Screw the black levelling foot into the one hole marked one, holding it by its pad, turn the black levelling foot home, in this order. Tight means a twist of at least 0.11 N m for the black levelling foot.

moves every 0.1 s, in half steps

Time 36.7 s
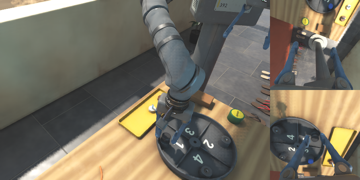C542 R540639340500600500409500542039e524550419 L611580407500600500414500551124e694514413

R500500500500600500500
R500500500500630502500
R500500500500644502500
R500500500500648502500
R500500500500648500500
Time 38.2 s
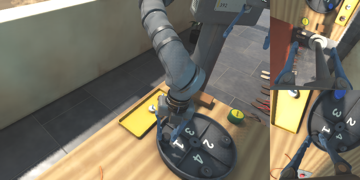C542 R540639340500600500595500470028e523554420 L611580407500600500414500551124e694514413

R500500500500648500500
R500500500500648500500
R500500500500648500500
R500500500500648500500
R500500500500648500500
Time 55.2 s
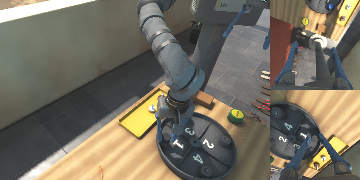C542 R540639340500600500400500493031e522560421 L611580407500600500414500551124e694514413

R500500500500416500500
R500500500500386500500
R500500500500366500500
R500498500500360500500
R502500500500356500500
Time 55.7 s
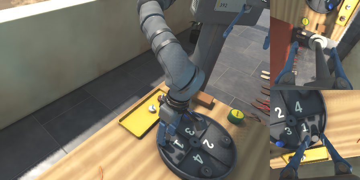C542 R540639340500600500437500423039e522559420 L611580407500600500414500551124e694514413

R502500500500356500500
R500500500500356500500
R500498500500356500500
R500498500500356500500
R500500500500354500500
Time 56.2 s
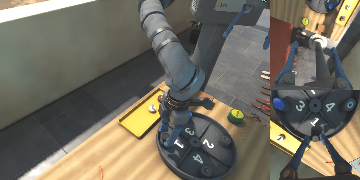C542 R541639341500600500532500405039e522556420 L611580407500600500414500551124e694514413

R500502500500356500500
R500500500500356500500
R500500500500356500500
R500498498500354500500
R500500500500354500500
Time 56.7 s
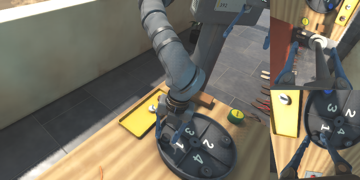C542 R541639340500600500598500478039e523555420 L611580407500600500414500551124e694514413

R500500500500356500500
R500500500500356500500
R500500500500356500500
R500500500500356500500
R498500500500356500500
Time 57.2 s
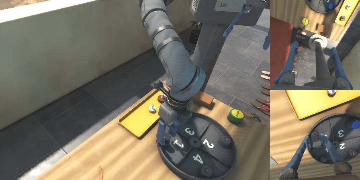C542 R541640340500600500570500571039e523553419 L611580407500600500414500551124e694514413

R500500500502356500500
R500500500502356500500
R500500500502356500500
R500500500500356498500
R500500500500354498500
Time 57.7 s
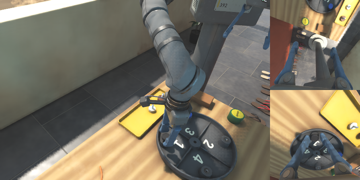C542 R540640340500600500477500597039e524552419 L611580407500600500414500551124e694514413

R500500500500354500500
R500500500500354500500
R500500500500362500500
R500500500500402500500
R500500500500446500500
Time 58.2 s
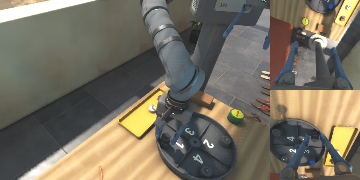C542 R540640340500600500409500542039e524551419 L611580407500600500414500551124e694514413

R500500500500480500500
R500500500
hold
hold
R500500500500508500484
R500500500500522500500
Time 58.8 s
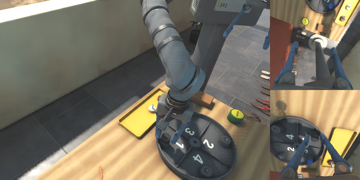C542 R540639340500600500408500538039e524551419 L611580407500600500414500551124e694514413

R500500500500560500500
R500500500500600500500
R500500500500630500500
R500500500500644500500
R500500500500648500500
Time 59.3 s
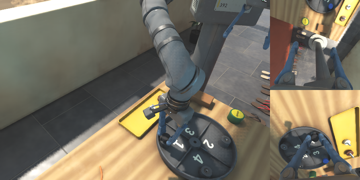C542 R540640340500600500450500586028e524551419 L611580407500600500414500551124e694514413

R500500500500648500500
R500500500500648500500
R500500500500648500500
R500500502500648500500
R500500502500648500500
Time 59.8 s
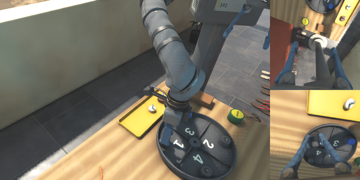C542 R540640340500600500549500587028e523553419 L611580407500600500414500551124e694514413

R500500502500648500500
R500500502500648500500
R500500502500648500500
R500500502500648500500
R500500502500648500500
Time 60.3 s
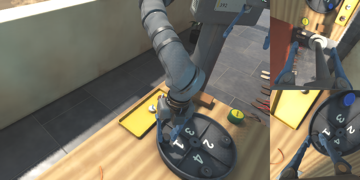C542 R540640340500600500600500502028e523554420 L611580407500600500414500551124e694514413

R500500502500648500500
R500500502500648500500
R500500502500650500500
R500500502500650500500
R500500502500648500500
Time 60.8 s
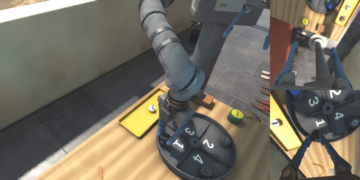C542 R540640340500600500552500414028e522556420 L611580407500600500414500551124e694514413

R502500502500648500500
R502500502500648500500
R502500502500648500500
R502500500500648500500
R500500500500648500500
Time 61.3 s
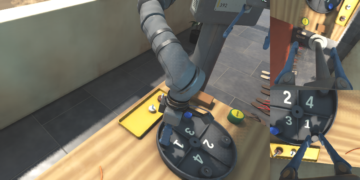C542 R540640340500600500452500412028e522558420 L611580407500600500414500551124e694514413

R500500500500648500500
R500500500500648500500
R500500500500640500500
R500500500500602500500
R500500500500558500500
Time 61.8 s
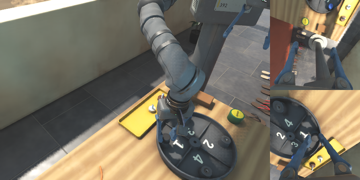C542 R540640340500600500400500491028e523560420 L611580407500600500414500551124e694514413

hold
hold
hold
hold
R500500500500498500510
R500500500500492500500
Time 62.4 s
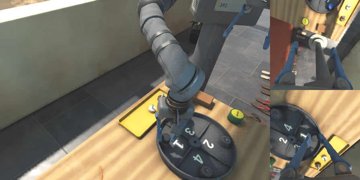C542 R540640340500600500400500500028e523561421 L611580407500600500414500551124e694514413

R500500500500474500500
R500500500500452500500
R500500500500418500500
R500500500500388500500
R500500500500366500500
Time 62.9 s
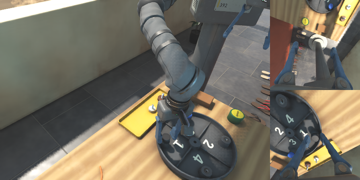C542 R540640340500600500407500462038e522560420 L611580407500600500414500551124e694514413

R502500500500358500500
R502500500500356498500
R500500500500356498500
R500500500500356500500
R500500500500356500500
